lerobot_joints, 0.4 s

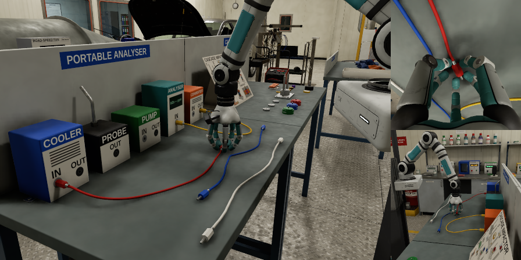R joints 31 43 112 0 26 52, 471 -242 17, 0 0 -100, 13 -99 0, 36, tips 0 -27 147, 24 -8 147, 15 21 146, -15 21 146, -23 -7 147. Torso joints 800. Base. Camera 404 775 419, 16 -93 -32, -99 -17 0
{"j1.pos": 30.6, "j2.pos": 43.0, "j3.pos": 111.7, "j4.pos": 0.3, "j5.pos": 25.5, "j6.pos": 51.7, "grip.pos": 23, "thumb_x.pos": 0.0, "thumb_y.pos": -26.5, "thumb_z.pos": 147.0, "index_x.pos": 24.1, "index_y.pos": -7.9, "index_z.pos": 146.5, "middle_x.pos": 15.0, "middle_y.pos": 20.7, "middle_z.pos": 146.4, "ring_x.pos": -15.1, "ring_y.pos": 20.8, "ring_z.pos": 146.4, "little_x.pos": -23.0, "little_y.pos": -7.5, "little_z.pos": 146.7, "t1.pos": 800.0, "forward.pos": 0.0, "left.pos": 0.0, "turn_left.pos": 0.0}

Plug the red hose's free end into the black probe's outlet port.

{"j1.pos": 30.1, "j2.pos": 44.3, "j3.pos": 108.7, "j4.pos": 0.9, "j5.pos": 27.0, "j6.pos": 48.5, "grip.pos": 27, "thumb_x.pos": 0.0, "thumb_y.pos": -30.8, "thumb_z.pos": 147.0, "index_x.pos": 29.1, "index_y.pos": -9.9, "index_z.pos": 146.5, "middle_x.pos": 17.8, "middle_y.pos": 24.6, "middle_z.pos": 146.4, "ring_x.pos": -18.2, "ring_y.pos": 24.7, "ring_z.pos": 146.4, "little_x.pos": -29.5, "little_y.pos": -9.5, "little_z.pos": 146.7, "t1.pos": 800.0, "forward.pos": -0.1, "left.pos": 0.0, "turn_left.pos": 0.0}
